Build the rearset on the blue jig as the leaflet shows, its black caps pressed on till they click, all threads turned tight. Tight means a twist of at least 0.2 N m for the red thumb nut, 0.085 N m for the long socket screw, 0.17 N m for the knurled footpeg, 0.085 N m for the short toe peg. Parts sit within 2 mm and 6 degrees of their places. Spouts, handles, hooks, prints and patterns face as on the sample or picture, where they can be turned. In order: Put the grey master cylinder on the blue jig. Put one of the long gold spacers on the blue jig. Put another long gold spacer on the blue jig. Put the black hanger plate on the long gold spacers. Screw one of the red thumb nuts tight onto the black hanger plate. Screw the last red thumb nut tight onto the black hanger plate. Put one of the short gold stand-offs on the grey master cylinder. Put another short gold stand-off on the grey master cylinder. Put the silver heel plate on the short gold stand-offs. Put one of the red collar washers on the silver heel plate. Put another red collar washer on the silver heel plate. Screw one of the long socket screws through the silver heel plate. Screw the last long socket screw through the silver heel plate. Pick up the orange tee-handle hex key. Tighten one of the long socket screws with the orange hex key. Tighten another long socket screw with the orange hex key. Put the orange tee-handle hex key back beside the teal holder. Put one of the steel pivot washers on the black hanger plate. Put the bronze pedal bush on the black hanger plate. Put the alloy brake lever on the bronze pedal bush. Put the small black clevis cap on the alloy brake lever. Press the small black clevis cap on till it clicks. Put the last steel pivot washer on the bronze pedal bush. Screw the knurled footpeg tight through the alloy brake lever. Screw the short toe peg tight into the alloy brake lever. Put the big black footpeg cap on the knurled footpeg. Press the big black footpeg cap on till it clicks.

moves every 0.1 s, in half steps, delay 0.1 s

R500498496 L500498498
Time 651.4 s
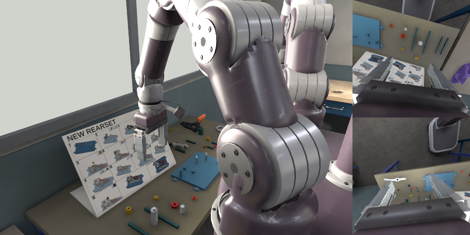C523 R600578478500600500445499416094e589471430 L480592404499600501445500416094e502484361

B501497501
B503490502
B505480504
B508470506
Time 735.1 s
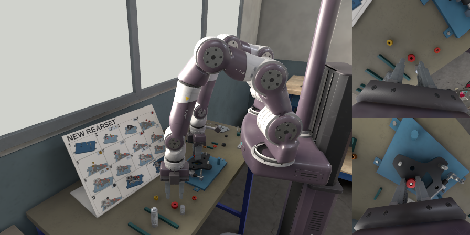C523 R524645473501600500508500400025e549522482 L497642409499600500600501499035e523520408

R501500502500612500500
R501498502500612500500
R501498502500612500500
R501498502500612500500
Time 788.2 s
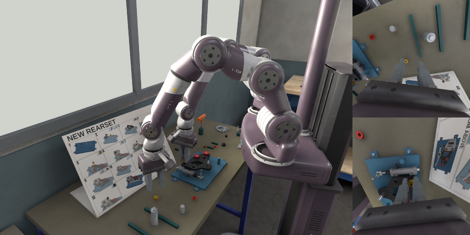C523 R510641461500600500413500550015e546525476 L480633409499600500412499453035e522519408

R503510503500500494500
R503510501500500494500
R503510501
R503508501
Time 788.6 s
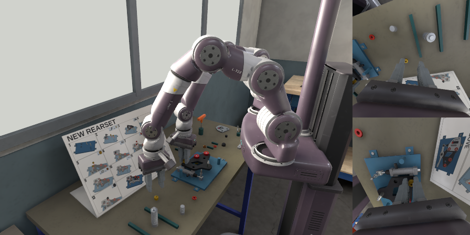C523 R510643461504600499413504549015e544528476 L480633409499600500412499453035e522519408

hold
R503504501
hold
hold
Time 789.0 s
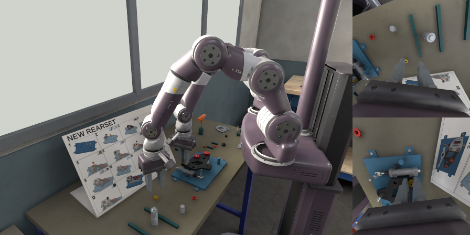C523 R510644461504600499413504549015e544528476 L481633409499600500412499453035e522519408

R503498501
R503492501
hold
hold
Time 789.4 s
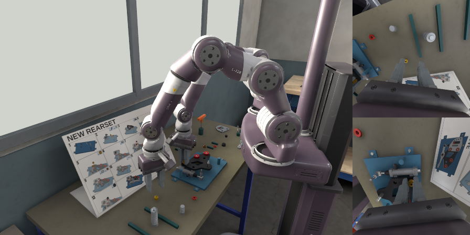C523 R510643461505600499413504549015e544528476 L480633409499600500412499453035e522519408

hold
R503498501
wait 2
R503498503
hold
R503498503
hold
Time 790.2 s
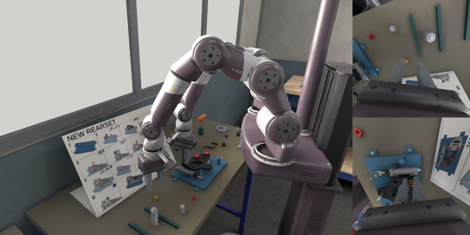C523 R510643462505600499413504549015e544528476 L480633409499600500412499453035e522519408

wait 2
R503500501
R502502499502500499500
R500504500
R501504502
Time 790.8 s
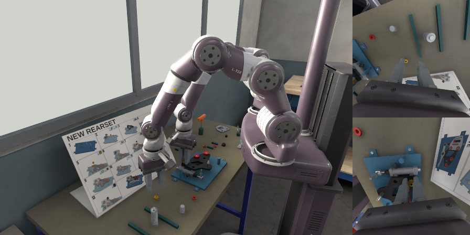C523 R510644462505600500413504549015e544528476 L480633409499600500412499453035e522519408

R503504501
R503504501
R503504501
hold
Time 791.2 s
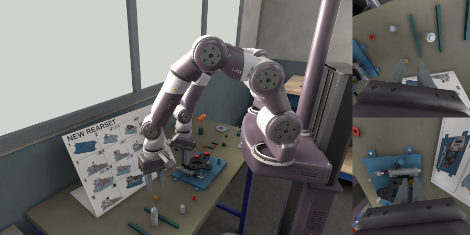C523 R510645462505600500413504549015e543529476 L480633409499600500412499453035e522519408

hold
R503498501500500500510
hold
hold
hold
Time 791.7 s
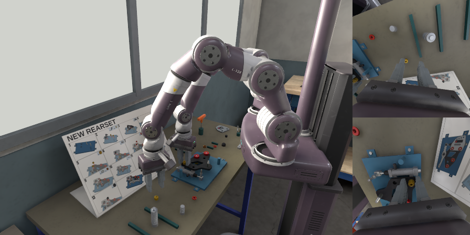C523 R510645462505600500413504549025e544529476 L480633409499600500412499453035e522519408

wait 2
R503488501
R503474501
R501460502498500505500
R501454502499500509500
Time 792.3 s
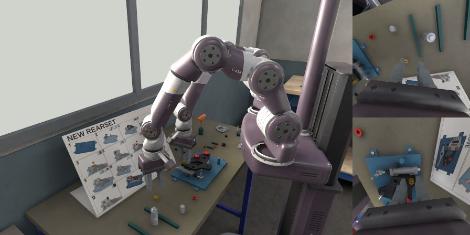C523 R510641462505600500413504549025e545527476 L480633409499600500412499453035e522519408

R501460502500500506500
R500474500
R500488500
hold
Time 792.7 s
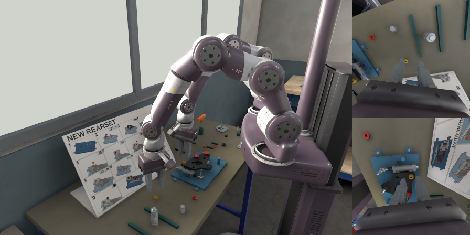C523 R510634462501600500413501549025e549521477 L481633409499600500412499453035e522519408

R503498501
hold
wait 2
B497501500
B489503501
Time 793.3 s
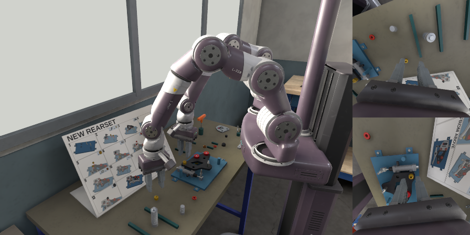C523 R510634461501600500413501549025e549521477 L480633409499600500412499453035e522519408

B484505502
B486504501
hold
hold
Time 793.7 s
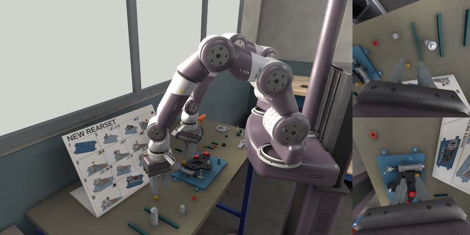C523 R515634458501600500413501549025e554521474 L486632406499600500412499453035e527519405

hold
hold
hold
R507496497501500502500
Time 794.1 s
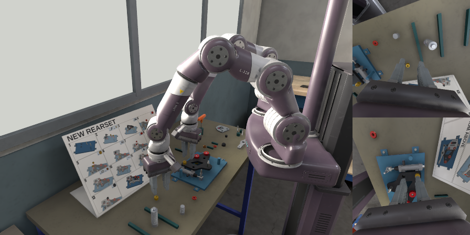C523 R514635459501600500413501549025e553521474 L485633406499600500412499453035e526519405

hold
hold
hold
hold
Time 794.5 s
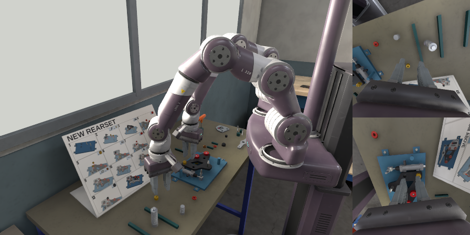C523 R514634458501600500413500549025e554521474 L485633406499600500412499453035e526519405

R509492512500502500503 L500498511
R519488527500502500508 L493500522500502500494
R534492556498506501500 L485514540498506501500
R546496583500510500506 L479530553498508501500
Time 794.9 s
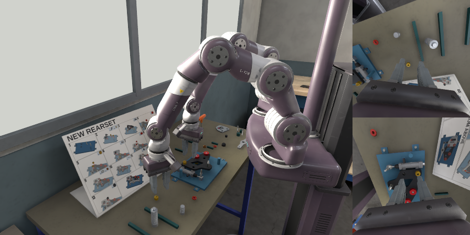C523 R516633461501600500413501549033e555519476 L484633408499600500411499454028e526520406

R555502599500510500500 L482540548500506500500
R559506606500510500507 L489544532501504502500
R559508606502512499500 L496534517501502502500
R561508605502512499507 L500522506
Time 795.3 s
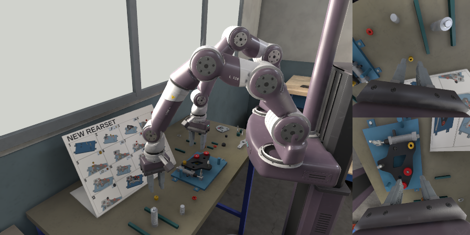C523 R526634481500600498417501556046e560514487 L480641417499600499409499458029e520527412

R561510605502512499500
R562510607502512499506 L502502499
R559510606502512499500 L502498499
R560510608502512499507
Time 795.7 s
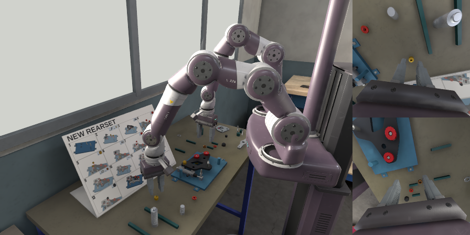C523 R538636503500600498422501563059e564513501 L480644418499600500409499458029e519530413

R560510608504510499500
R562510607504512499507
R562510607504512499500
R560510608502512499506
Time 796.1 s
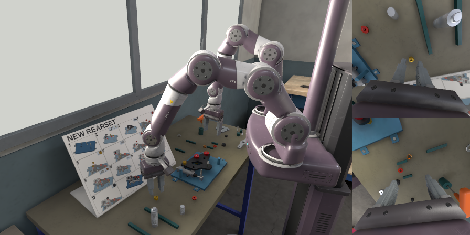C523 R551638526499600498428501570073e570514516 L480644418499600500409499458029e519530413

R560510608502512499500
R559510606503512497506
R559510604503510497500
R556512598504510499504
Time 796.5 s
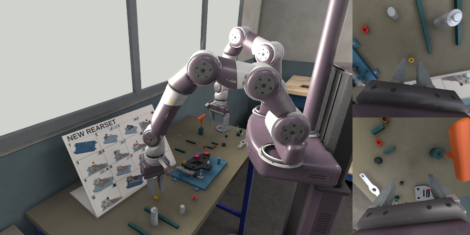C523 R563640549499600498435501576085e578517532 L480644418499600500409499458029e519530413

R550512586504510499500
R541514568502508499500
R528514545
R514512527502502499500
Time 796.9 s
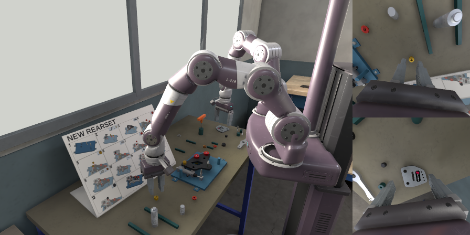C523 R573644567499600498440501580089e585522543 L480644418499600499409499458029e519530413

R507506512
hold
R502498499502500499500
hold
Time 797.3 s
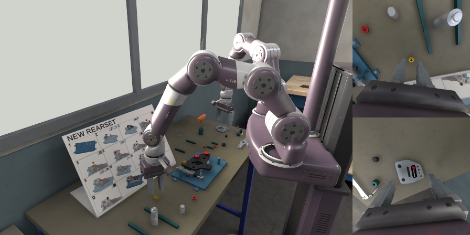C523 R575645571499600499441501581089e586524546 L480644418499600499409499458029e519530413

hold
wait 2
R501498497
R500498496
hold
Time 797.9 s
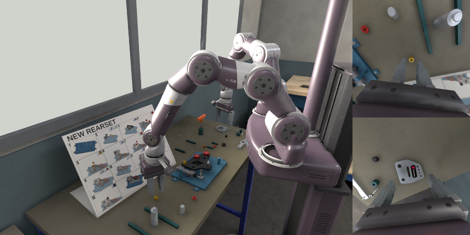C523 R575645571500600499441500581089e586524545 L480644418499600499409499458029e519530413

hold
hold
L501510497
L501524497
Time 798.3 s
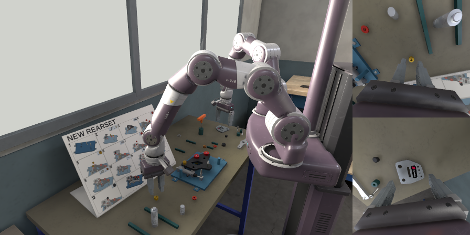C523 R575645571500600499441500581089e586524545 L480645418499600499409499458029e519530413

L501534497
L501534497
L501526497
L501514497
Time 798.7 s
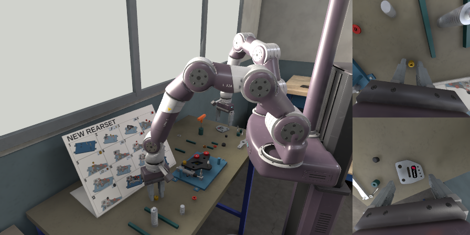C523 R575645571500600499441500581089e586524545 L480652418499600499409499458029e516535413

hold
L502500499
L502498499502502499471
hold
